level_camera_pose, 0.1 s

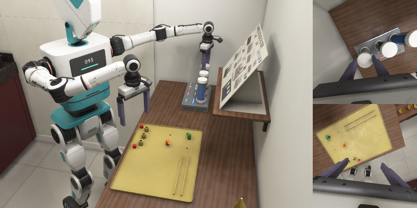R -105 733 1075, 0 100 0, -72 0 -69, 128. L 308 795 1738, 0 100 1, -48 1 -88, 57. Base. Camera 985, -1 53 85, 100 1 0
R474683519500600500428500431128 L577699684500600501452501412057 B500500500

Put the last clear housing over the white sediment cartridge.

L577699684500600500418500442051
